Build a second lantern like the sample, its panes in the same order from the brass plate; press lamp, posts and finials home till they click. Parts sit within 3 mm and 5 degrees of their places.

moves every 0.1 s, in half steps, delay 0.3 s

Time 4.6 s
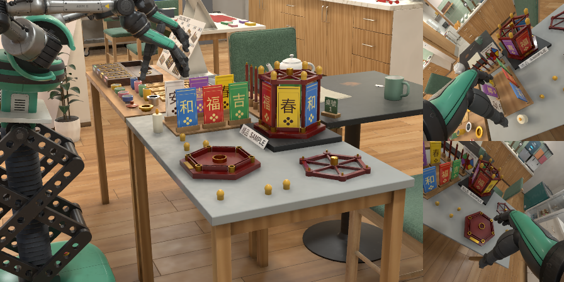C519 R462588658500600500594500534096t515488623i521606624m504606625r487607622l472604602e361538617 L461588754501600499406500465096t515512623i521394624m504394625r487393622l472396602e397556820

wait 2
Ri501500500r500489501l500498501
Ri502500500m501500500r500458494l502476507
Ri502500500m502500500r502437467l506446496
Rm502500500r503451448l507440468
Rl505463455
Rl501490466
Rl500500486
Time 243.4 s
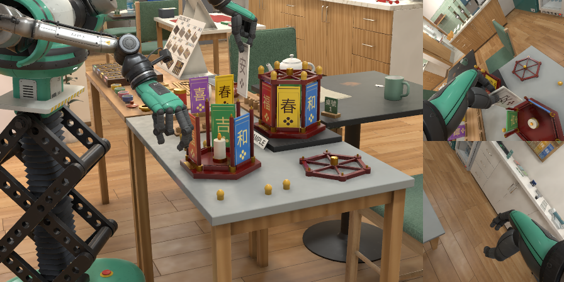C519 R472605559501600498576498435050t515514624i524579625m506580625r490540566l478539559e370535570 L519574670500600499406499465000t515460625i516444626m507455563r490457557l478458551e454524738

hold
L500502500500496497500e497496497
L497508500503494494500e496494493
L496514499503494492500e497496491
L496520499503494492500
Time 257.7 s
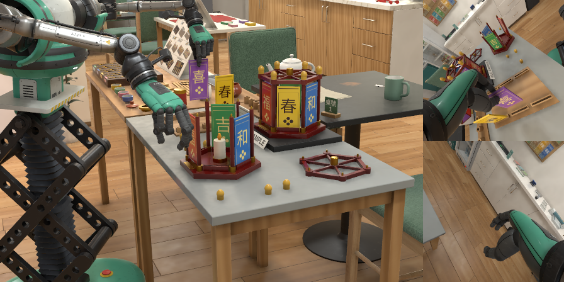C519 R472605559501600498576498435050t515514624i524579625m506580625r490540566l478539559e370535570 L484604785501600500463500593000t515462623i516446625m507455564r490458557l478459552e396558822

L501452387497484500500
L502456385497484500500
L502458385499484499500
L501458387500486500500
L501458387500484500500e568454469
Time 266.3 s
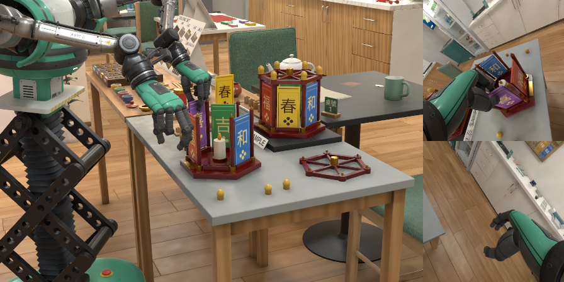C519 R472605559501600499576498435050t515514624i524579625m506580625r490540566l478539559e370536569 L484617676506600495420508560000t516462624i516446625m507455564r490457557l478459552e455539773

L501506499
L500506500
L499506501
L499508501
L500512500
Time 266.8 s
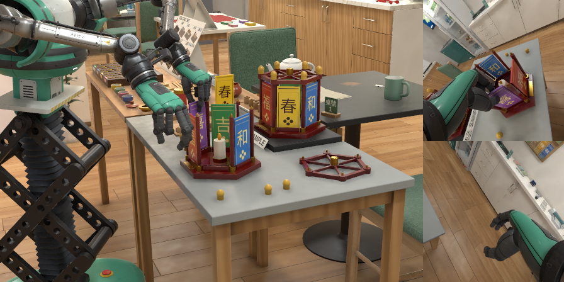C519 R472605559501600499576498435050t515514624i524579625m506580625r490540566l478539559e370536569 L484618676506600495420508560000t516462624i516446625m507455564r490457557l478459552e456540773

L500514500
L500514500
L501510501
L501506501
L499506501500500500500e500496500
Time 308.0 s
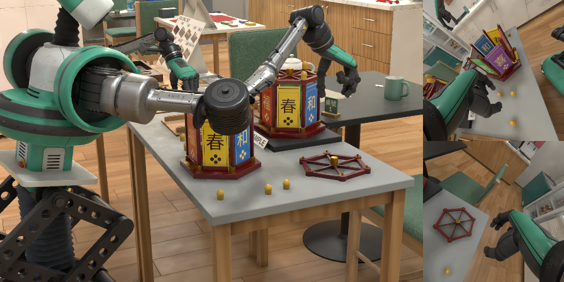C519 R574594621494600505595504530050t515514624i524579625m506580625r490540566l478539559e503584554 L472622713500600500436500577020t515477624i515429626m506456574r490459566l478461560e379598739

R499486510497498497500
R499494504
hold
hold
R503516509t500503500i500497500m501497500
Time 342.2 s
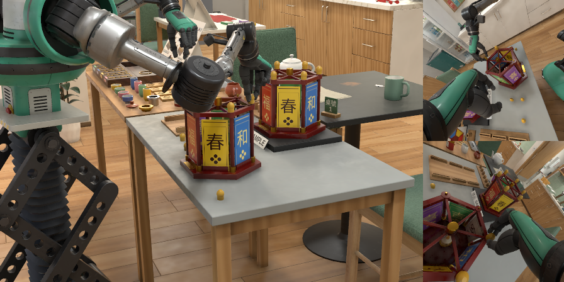C519 R523607660499600500542500591013t515532624i524559626m506561626r490542556l478542551e488574559 L472584713500600500436500577020t515477624i515429626m506456574r490459566l478461560e383569726

R500500500t500506499i499497499m500497499
R500502500t501500500i500501500m500499500r500499501
Rt500499500m500501500
Rt500499500i500502500m500502500
R500498500t500498500i500502500m500503500
R500494500t500498500i500503500m500503500
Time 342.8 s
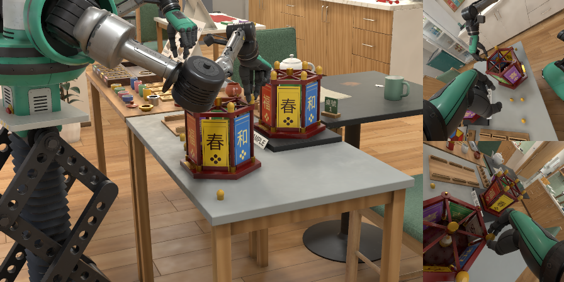C519 R523607660499600500542500591014t515531625i524560626m506561626r490543556l478542551e488574559 L472584713500600500436500577020t515477624i515429626m506456574r490459566l478461560e383569726

R500488500t500494500i500507500m500506500r500499502l500499503
R500484500t500496500r500499506
R500482500t500507500i500494500m500494500r500499509l501497508
R500482500t500508500i500494500m500494500
R500486500t500507499i500493499m500493499
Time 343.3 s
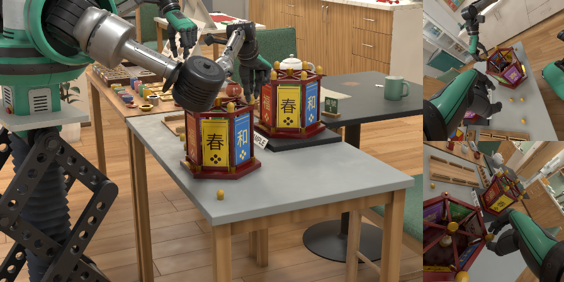C519 R523606660499600500542500591023t515527625i524564626m506566626r490541557l478542552e488574559 L472584713500600500436500577020t515477624i515429626m506456574r490459566l478461560e383569726

R500490500t500506499i500493499m500493499
Rt500505500
R500496500i499495500m500495500
Rt500504500i499496500m500495500
Rt500505500i500496500m500495500
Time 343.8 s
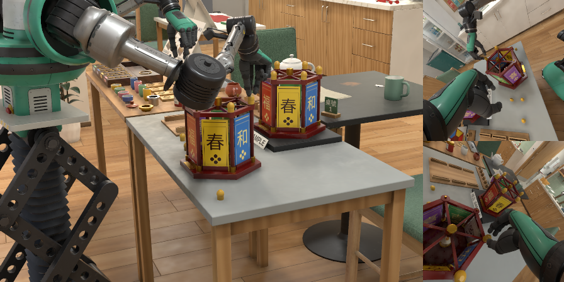C519 R523603660499600500542500591010t515534624i524559625m506559625r490540566l479539559e489572559 L472584713500600500436500577020t515477624i515429626m506456574r490459566l478461560e383569726

R500502500t500505500
Rt501505498i500498499m500498499
R500506500t502516494i498492497m499492496r500500498l500501498
R500508500t502519492i497490497m499490495r500500497l501500497
R499514499t501509497i498495499m500495498r500500497l501501497
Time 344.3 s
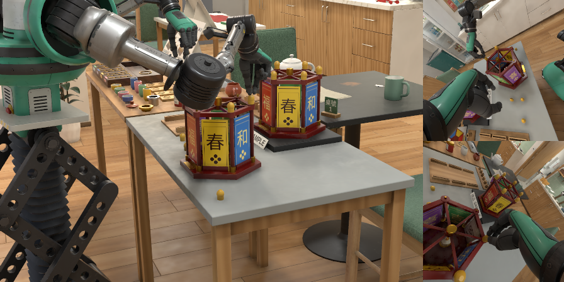C519 R523602660499600500542500591000t515541625i524552625m506551626r490540566l479539559e489572559 L472584713500600500436500577020t515477624i515429626m506456574r490459566l478461560e383569726

R499518499r500500497l501501497
R499522499t501507498i499496498m500497499r500500497
R499526499t500505498i499497498m500498499r500501498l500501498
R500528500l499500500
R499528499r500500501l500500501
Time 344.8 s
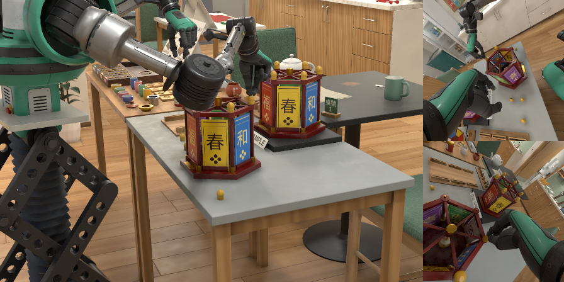C519 R523603660500600501542499591000t515544624i523551626m506549624r490540563l479539556e488573559 L471584713500600500436500577020t515477624i515429626m506456574r490459566l478461560e383569726

Rl500499502
hold
hold
R497508500
R497488497
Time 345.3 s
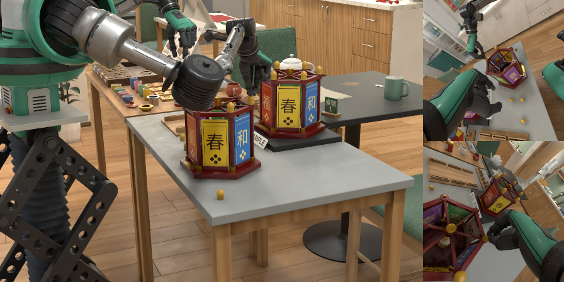C519 R523603660501600501542499591000t516543623i523551625m506550624r490541562l479539556e488573559 L471584713500600500436500577020t515477624i515429626m506456574r490459566l478461560e383569725

R494468491499494501500
R489452480500488500500t500506498r500500501
R482456459500480500500t500500499i500501500m500502499l500500501
R473470442500470500500t500489500i501511501m500512500r500500502l500500502
R471484431500462500500t500482501i502517501m500515501r500500502l501499502
R468492428499460501500t500483501i500515500m500516501r500500502l500500502
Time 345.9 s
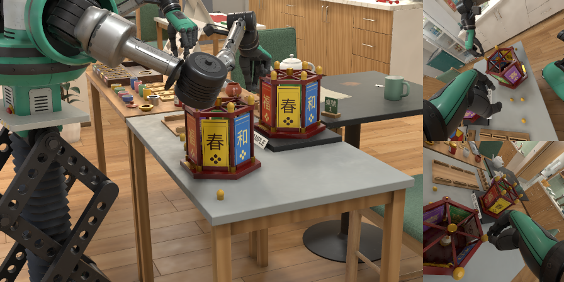C519 R522599658500600500539500592000t515543624i523551625m507550625r490541562l479539556e489571558 L472584713500600500436500577020t515477624i515429626m506456574r490459566l478461560e383569726

R465500425499458501500i499509500r500500502l500500502
R465506425499458501500
R466514423500458503500
R465522422500458503500
R465532422499456501500
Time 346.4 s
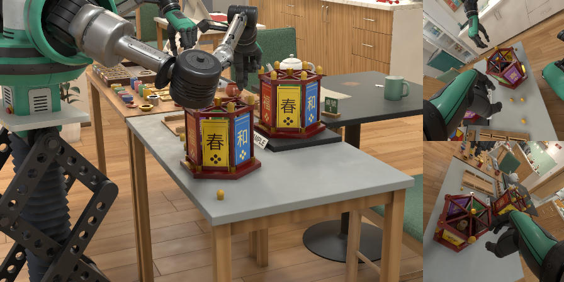C519 R516594644500600500513500599027t515526624i524567626m507567625r490541565l479539559e486567542 L472584713500600500436500577020t515477624i515429626m506456574r490459566l478461560e383569726

R466542423499456501500
R465558425499458501500
R466576426499460501500e473470453
R468590433499464501500
R475602443500470503500
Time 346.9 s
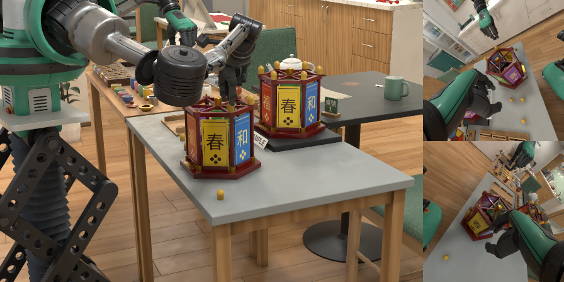C519 R506600624500600500473500596031t515524624i523570626m507570625r490541566l478539560e479562527 L472584713500600500436500577020t515477624i515429626m506456574r490459566l478461560e383569726

R480610457500476503500
R486614469500482500500
R490604482
R493590490500494500500
R497566497
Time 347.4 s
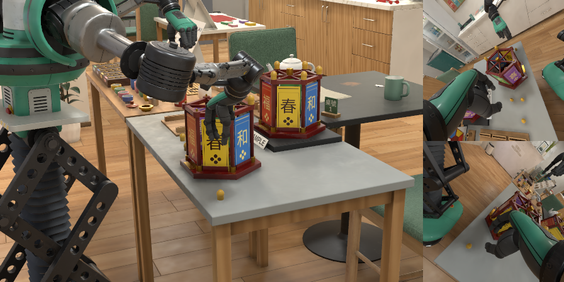C519 R499623608499600500447499585031t515524624i523570626m507570625r490541566l478539560e474559519 L472584713500600500436500577020t515477624i515429626m506456574r490459566l478461560e383569726

R499544499
R500520500
hold
hold
hold
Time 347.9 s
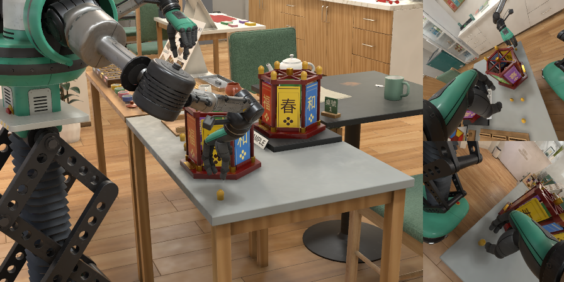C519 R497642606499600500442499582031t515524624i523570626m507570625r490541566l478539560e472568522 L472584713500600500436500577020t515477624i515429626m506456574r490459566l478461560e383569726

hold
R507506499
R511514497499500499500
R511524497
R504530499500502497500
R500538500
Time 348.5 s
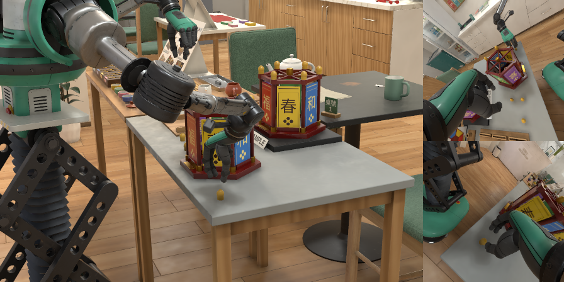C519 R498644606499600500442499582031t515524624i523570626m507570625r490541566l478539560e472568522 L472584713500600500436500577020t515477624i515429626m506456574r490459566l478461560e383569726

R499542501
R500536500
R500526500
hold
R500504500
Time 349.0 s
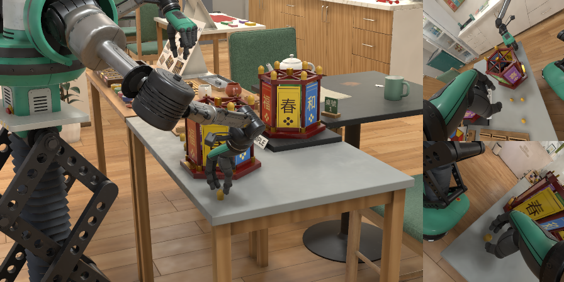C519 R499654606500600500443500582031t515524624i523570626m507570625r490541566l478539560e472573525 L472584713500600500436500577020t515477624i515429626m506456574r490459566l478461560e383569726

hold
Rt500505500i500494500m500495500
hold
Ri500493499m500495500
Rt500504500i500493499m500495500
Rm500495500
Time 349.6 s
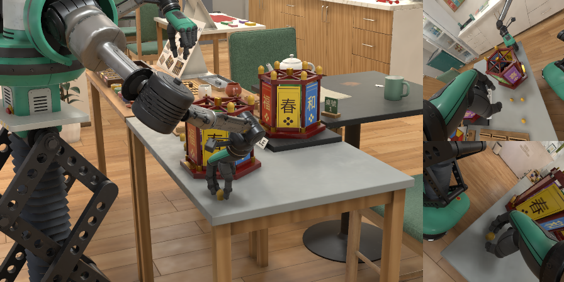C519 R499656605500600500443500582029t515525624i523568626m507569625r490541566l478539560e471575526 L472584713500600500436500577020t515477624i515429626m506456574r490459566l478461560e383569726

Rt500504500i500496500m500495500
Rt500499500i500501500m500495500
Ri500502500m500497500
Rt500505499i500497499m500499499l500500499
Rt501511497i499495499m499498498r500500497l501500497
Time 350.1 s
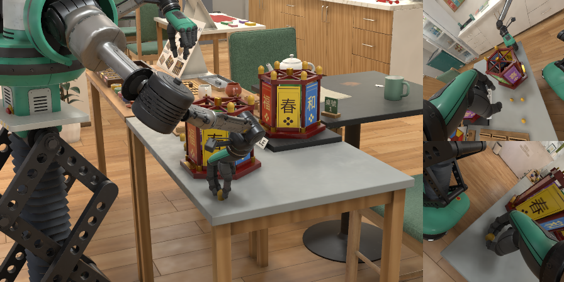C519 R499656605500600500443500582016t515529625i524560626m507560626r490541566l478539560e471575526 L472584713500600500436500577020t515477624i515429626m506456574r490459566l478461560e383569726

Rt500508499i500497500m499499499
Rt501507499i499497500m500497499r500500497l501500497
Ri499496499r500500497l500500498
Rt501508498i499495498m500496498l500500498
Rr500500497l500501498
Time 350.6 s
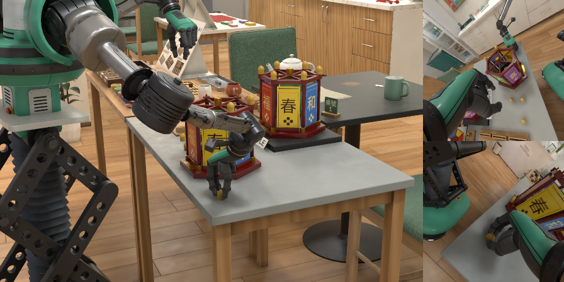C519 R499656605500600500443500582014t515531624i524560626m506560625r490541563l479539557e471575526 L472584713500600500436500577020t515477624i515429626m506456574r490459566l478461560e383569726

R500498500l501501498
R500482500m500497499r499500497l501501498
R500460500t501509498l500501498
R500432500r500501498
R501412501t501509497l500501499
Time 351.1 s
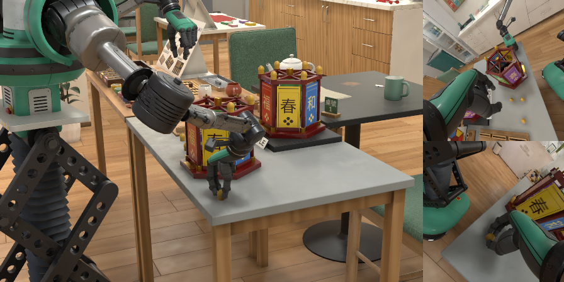C519 R499656605500600500443500582014t515531625i524559625m506559625r491540560l479540554e471575526 L472584713500600500436500577020t515477624i515429626m506456574r490459566l478461560e383569726

R503396506m500496498r500501499l500501499
R503388511t501510497i499494498r499501499
R504386521499504501500t501511497e513458493
R504388530500506503500r500501499
R507392541501508501500r500501499
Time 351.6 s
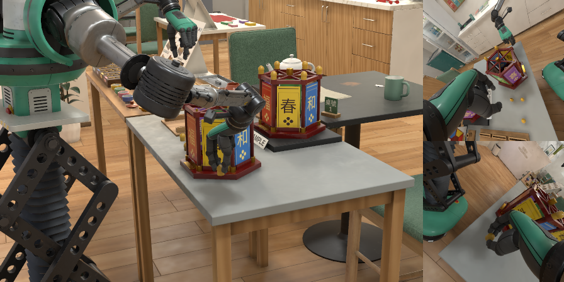C519 R499639606501600500443500582014t515531624i524560625m506559625r490541557l479541552e473566521 L472584713500600500436500577020t515477624i515429626m506456574r490459566l478461560e383569726

R510398550500510500500
R514404565500514500500
R514414576499514501500
R517426588500516500500
R518438595500518500500
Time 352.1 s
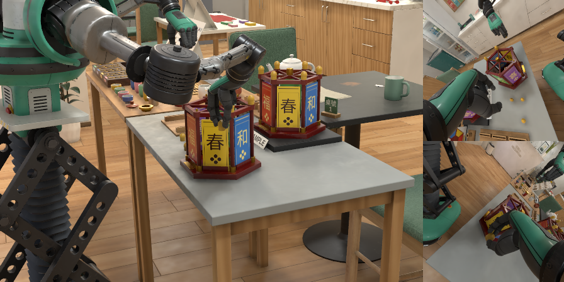C519 R501609615501600500449501586013t515531624i524559625m507559625r490543556l478542551e476560523 L472584713500600500436500577020t515477624i515429626m506456574r490459566l478461560e383569726

R518452603500520500500
R519464608500522500500
R521478612501522499500
R521488615501522499500
R521500615501522499500
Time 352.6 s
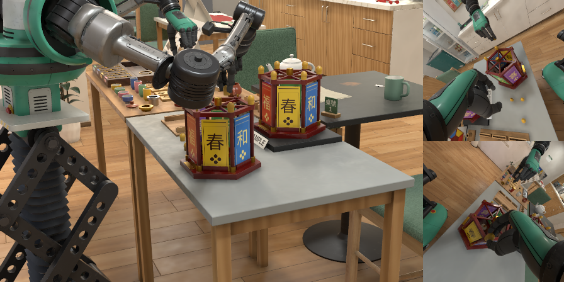C519 R506593639499600499462501593013t515531624i524559625m507559625r490543556l478542551e486567542 L472584713500600500436500577020t515477624i515429626m506456574r490459566l478461560e383569726

R521510615501522499500e509496592
R521524609501522499500
R518532601501520499500
R514540579501516499500
R511544557503512497500
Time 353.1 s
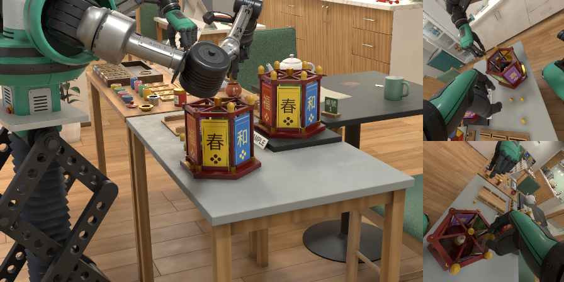C519 R511591664499600499478501598013t515531624i524559625m507559625r490543556l478542551e491568567 L472584713500600500436500577020t515477624i515429626m506456574r490459566l478461560e383569726

R507542530
R503536509
R501522499
hold
hold
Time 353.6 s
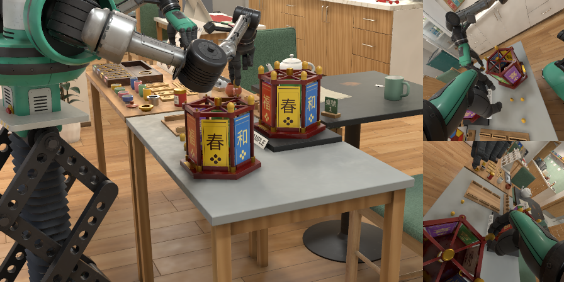C519 R514601683499600499491501600013t515531624i524559625m507559625r490543556l478542551e490569583 L472584713500600500436500577020t515477624i515429626m506456574r490459566l478461560e383569726

Rt503511497
hold
hold
R501504499
R501510499
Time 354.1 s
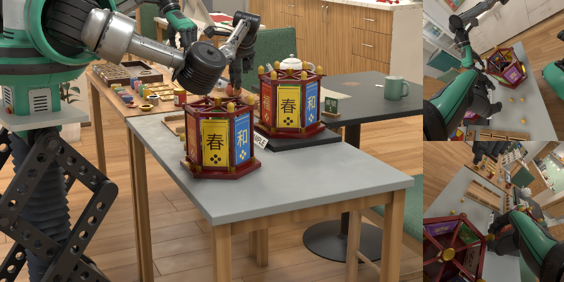C519 R514603682500600500491500600013t515531624i524559625m507559625r490543556l478542551e489570582 L472584713500600500436500577020t515477624i515429626m506456574r490459566l478461560e383569726

R501510499
R500506500
R500504500
R500506500
R500508500
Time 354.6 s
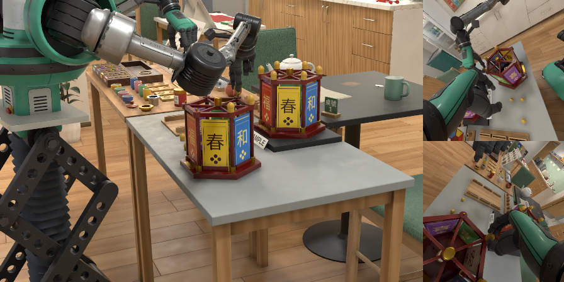C519 R515604682500600500491500600013t516531624i524559625m507559625r490543556l478542551e489571582 L472584713500600500436500577020t515477624i515429626m506456574r490459566l478461560e383569726

R500510500
hold
hold
hold
R499500499t501508498i499495498m500497499
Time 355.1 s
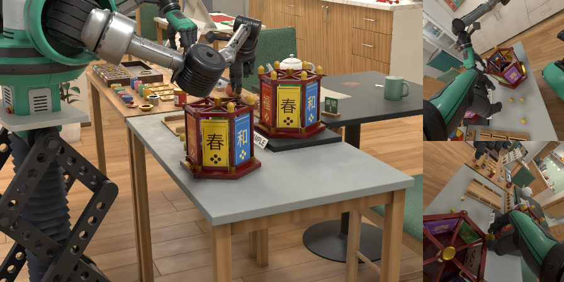C519 R515606682500600500491500600013t516531624i524559625m507559625r490543556l478542551e489571582 L472584713500600500436500577020t515477624i515429626m506456574r490459566l478461560e383569726

R499502499t500503500i500498500m500499500
Rt500499500i500501500m500501500
R500500500t500499500i500501500m500501500
R500496500t500498500i500502500m500502500
R500492500t501498500i500503500m500503500
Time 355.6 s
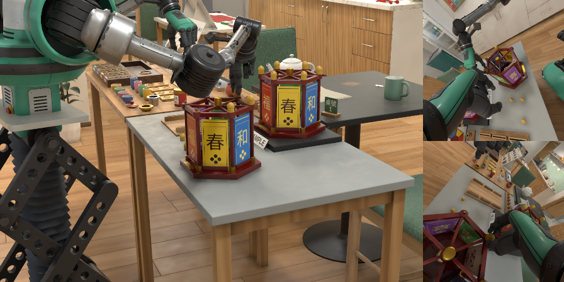C519 R515607682500600500491500600015t515530625i524560626m507560625r490543556l478542551e489572582 L472584713500600500436500577020t515477624i515429626m506456574r490459566l478461560e383569726

R500490500t500495500i500507500m500507500r500499501l500499501
R499488499t500504500i500496500m500497500r500498510l501497508
R499486499t500507500i500495500r500498510
R500484500t500507500i500494500
R500488500t500506500i500494500m500495500l500500502
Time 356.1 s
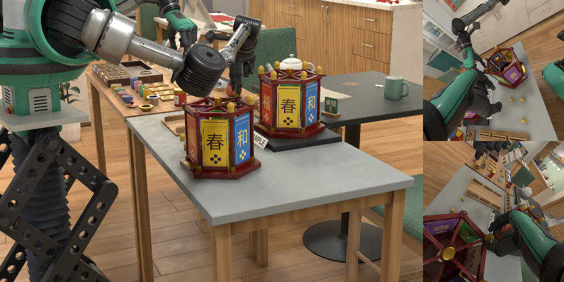C519 R515606682500600500491500600024t515526625i524565626m507565625r490542557l478541552e489571582 L472584713500600500436500577020t515477624i515429626m506456574r490459566l478461560e383569726

R500492500t500505500i500494500m500495500
Rt500505500i499493500m500495500
Rt500505500i499494500m500494500
Rt499505500
Rt500505498i499496498m499497498
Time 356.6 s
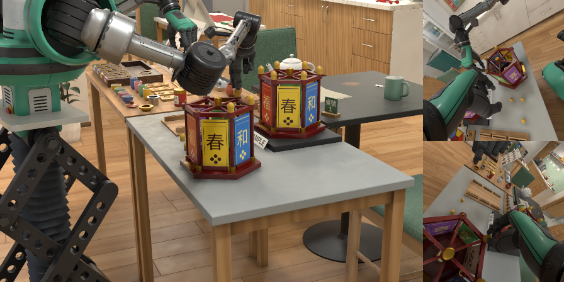C519 R515603682500600500491500600004t515537625i524555626m507556625r490540566l479539560e489570582 L472584713500600500436500577020t515477624i515429626m506456574r490459566l478461560e383569726

R499502499t500506497i499496498r500500498l500500498
R499504499t501506497m499498498r500500497
R500508500t501510497i500498499m500496499r500500497l501500498
R500512500t502511497m500495499r500500497l501501498
R499518499t502512497i499498499r500500497l501501498
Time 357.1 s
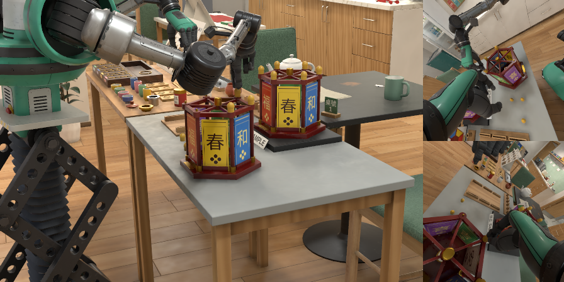C519 R515603682500600500491500600000t514540624i523548625m506551624r490540565l478539558e489570582 L472584713500600500436500577020t515477624i515429626m506456574r490459566l478461560e383569726

R499522499t502513496i499497499l500501498
R500528497t502514495i499497498m500496498r500501498l500501498
R499530499t502515495i499496498
R499530499t502509497m500498499
Rt501507498i500497499m500498500r500500501l500499501
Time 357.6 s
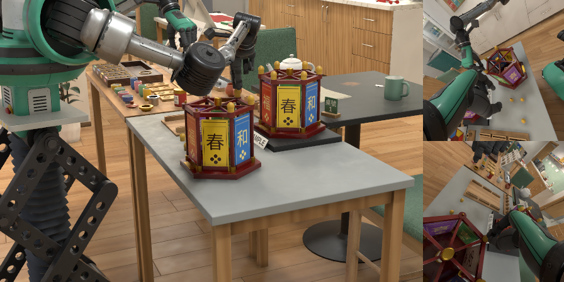C519 R515604682500600501491499600000t514541624i523548625m506549624r490540561l479540555e489571582 L471584713500600500436500577020t515477624i515429626m506456574r490459566l478461560e383569726

Rr500500502l500499502
hold
Ri499500500
hold
Rt502510497i499499499
Rt501508498i499496499 Lt500501501i500498501m500500501
Lt500508502i501490502m500499510
Lt500520502i502481501m499488533
Lt500528499i505476499m498459546
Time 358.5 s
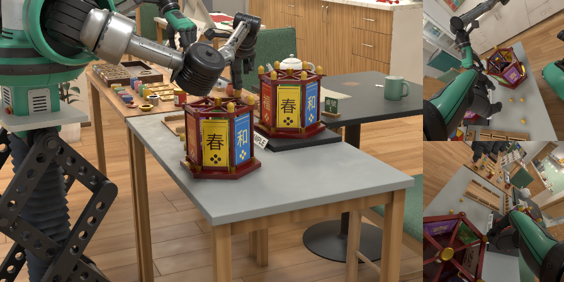C519 R515604683501600501491499600000t514541624i523548625m506549624r490541562l478540556e489571582 L471584713500600500436500577020t515478624i515429626m506456574r490459566l478461560e383569726

Lt500526497i506480498m500446538
Li506486498m502453516
Li504492498m502474502
hold
hold
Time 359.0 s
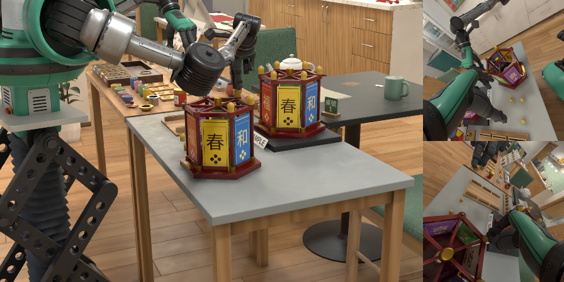C519 R515604683501600501491499600000t514541625i524548625m506549624r490541562l478540556e489571582 L471584713500600500436500577089t515509624i521400626m505411626r490459566l478461560e383569726

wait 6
R497528497 L503504503t500497501i500501500
R497514497 L501520507t500489502i500506501m500506500
R499496496497502503500 L500540514500498500500t500484501i500511500m500511500
R499476493i499498499r500500501 L498564521500492500500t500487500m500511500
R501458484499504501500 L497580525500484500500t500491500i500504498m500512500
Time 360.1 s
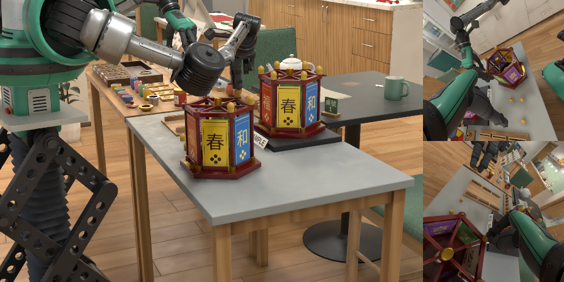C519 R515604682501600501491499600000t514541625i524548625m506549624r490541562l478540556e489571582 L471584713500600500436500577096t515512623i524397625m506394625r490459566l478461560e383569726

R507456465500512500500t501508497 L494594528500474500500t500490500i500506499m500512500
R513470439500522500500t501509496i498497498m499496498 L493602530501468499500t500486500i500511500m500512500
R519486414500530500500t501510496i498496498r500500499e506500410 L494604531501464499500t500488500i500512500m500512500
R525492400500534500500t502514495i498494498m499494497e502498397 L497600528501462499500t500490500i500512500m500512500
R526502393499536501500t502514495i498493498l501500499e494496391 L496594527501460499500t500493500i500512500m500511500
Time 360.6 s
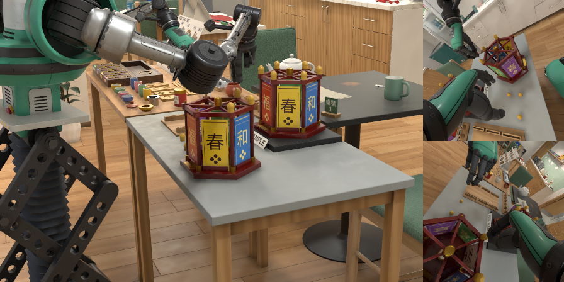C519 R515597679500600500495500600000t515542624i524549625m507550625r490541563l478540556e490569579 L471600718500600499428500570067t515492625i524410625m506412626r490459566l478461560e377574724

R523510393499536501500t502515494i498492497m499493496r500500499 L494590525501460499500t500498499i500502500m500502499l500500499
R523518395500536500500t501506498i499497498m500497498r500500497l501501498 L494584525501462499500t500501500i500501500m500502500l501500500
R522528397499536501500t501502499i500499499m500499499l500501498 L496582524500462500500t500501500i500501500m500501500
R523540401499534501500m500499500r500501498 L497574520500466500500t500495499i500505499m500504499r500500499l500500499
R522548411499530501500r500501500 L499564516501472499500t500498500i500502500m500502500r500500501l500501500
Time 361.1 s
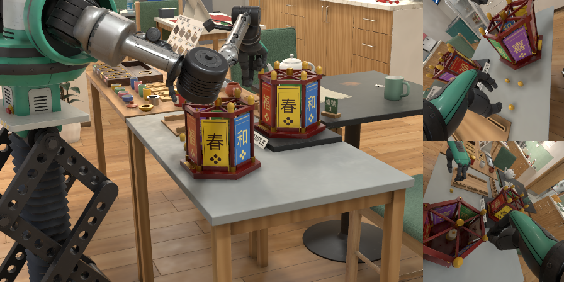C519 R521596655500600500524500597000t515543624i523549625m506550625r490541562l479540556e489569554 L470625726501600500410501543035t515478624i524428625m506428625r490459566l478461559e368582721

R517558432500522500500r500500501l500500501 L499548510501482499500t500498500i500501500m500501500r499500500l500501500
R510558456500516500500 L499534504501490499500t500495500i500502500m500503500r500500498l500500499
R503548477 L501516501t500499500i500501500m500501500r500500501l500499500
R501534490499504501500 L500506500t500501500m500499500r500500501
R501516496
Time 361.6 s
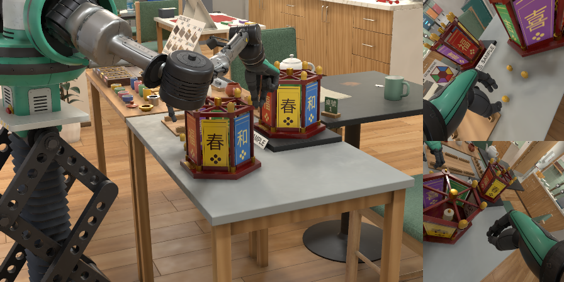C519 R526606632500600500549500587000t515542624i524550625m506550625r490542560l479541554e482566533 L469642730501600500402501518032t515476624i524429625m506430625r490460566l479461559e365587717

hold
L500500500
hold
R499500501
hold
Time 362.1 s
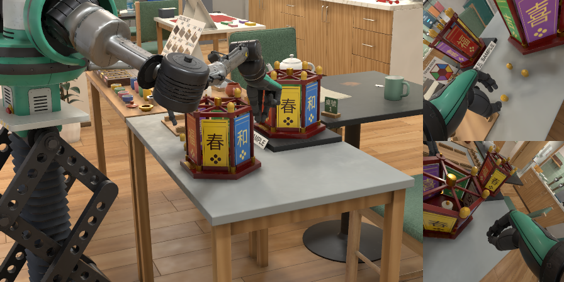C519 R526614629499600500553501585000t515542624i524550625m506550625r490541560l478541555e480566531 L470644731501600500401501516031t515476624i524431625m506430625r490460566l479461559e365588717

hold
L500514497
L500528497
L500544497500500503500
L500546500
L500540497500500500500
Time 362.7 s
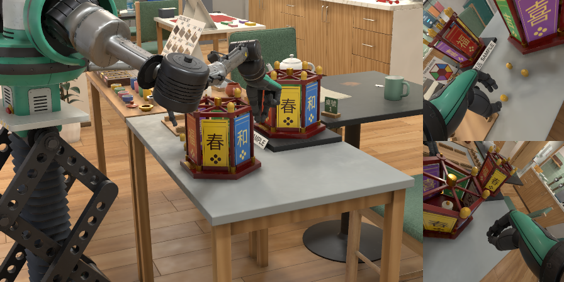C519 R526614629499600500553501585000t515542624i524550625m506550625r490541560l478541555e480566531 L470646730501600500401501516031t515476624i524430625m506430625r490460566l479461559e365588716

L499528499
hold
L500504500
hold
Lt500496500i500504500m500504500
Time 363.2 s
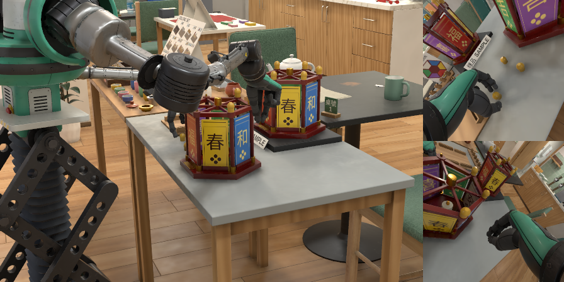C519 R526614629499600500553501585000t515542624i524550625m506550625r490541560l478541555e480566531 L470655730500600500401500516031t515476624i524430625m506430625r490460566l479461559e367590714

hold
Lt500496500i500505500m500504500
Lt500496500i500505500m500505500
Li500505500
Lt500497500i500505500m500505500
Lt500497500i500505500m500505500
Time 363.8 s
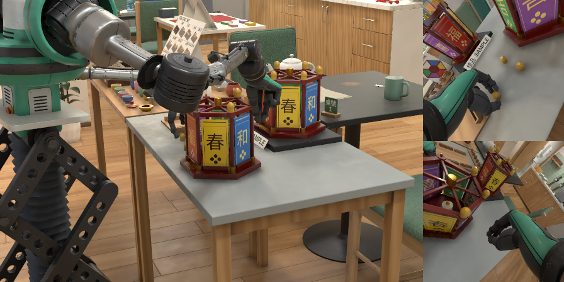C519 R526614629499600500553501585000t515542624i524550625m506550625r490541560l478541555e480566531 L470655730501600500401501516022t515472624i524435625m506434625r490460566l479461559e367591714

Lt500501500i500500499m500505500
Lt500497499i500501499m500500499
Lt501492498i499503499m500501499r500500498l500500499
Lt501488497i499505499m500502498r500500497l501500497
Lt500492498i499504499r500500497
